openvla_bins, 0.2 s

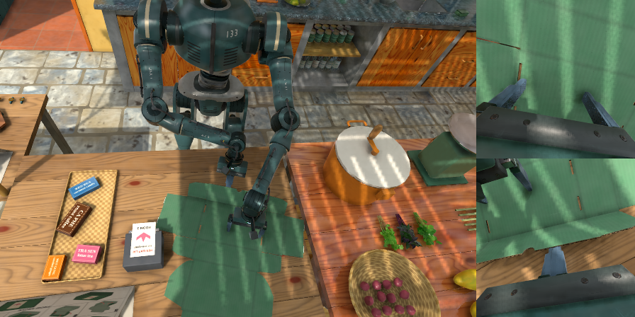R -38 109 1106, -17 81 56, -98 -20 0, 0. L 24 276 1048, -14 67 73, -98 -20 -1, 110. Base. Camera 1023, 12 -57 -81

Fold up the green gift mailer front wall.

115 134 115 128 129 127 0 128 128 128 128 128 128 255 128 128 128
